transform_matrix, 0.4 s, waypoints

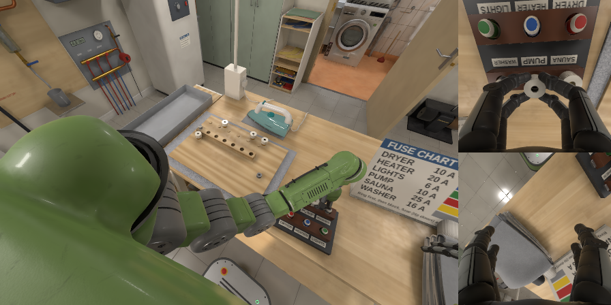R 468 -414 205, 0 1 -100, 58 81 1, 126, tips 18 -74 147, 18 74 147, -18 74 147, -18 -74 147. L 528 -60 71, 0 0 -100, -7 100 0, 10, tips 19 13 146, 18 -13 145, -18 -14 145, -18 14 145. Base. Head 37 53. Camera 92 43 770, 48 37 -80, 60 -80 0
right matrix: -0.812 0.584 0.003 0.468 0.584 0.812 0.007 -0.414 0.001 0.008 -1.000 0.205; gripper: 0.126; thumb: 0.018 -0.074 0.147; index: 0.018 0.074 0.147; middle: -0.018 0.074 0.147; ring: -0.018 -0.074 0.147
left matrix: -0.998 -0.070 -0.003 0.528 -0.070 0.998 -0.004 -0.060 0.003 -0.004 -1.000 0.071; gripper: 0.010; thumb: 0.019 0.013 0.146; index: 0.018 -0.013 0.145; middle: -0.018 -0.014 0.145; ring: -0.018 0.014 0.145
base: 0.000 0.000 0.000
head: 0.648 0.920

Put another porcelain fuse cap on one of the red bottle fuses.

right matrix: -0.812 0.584 0.003 0.468 0.584 0.812 0.007 -0.413 0.002 0.007 -1.000 0.205
left matrix: -0.677 0.736 -0.003 0.529 0.736 0.677 -0.006 -0.060 -0.003 -0.007 -1.000 0.069; gripper: 0.000; thumb: 0.018 0.003 0.141; index: 0.018 -0.001 0.140; middle: -0.018 0.000 0.139; ring: -0.018 0.001 0.140
base: 0.000 0.000 0.001
head: 0.634 0.919
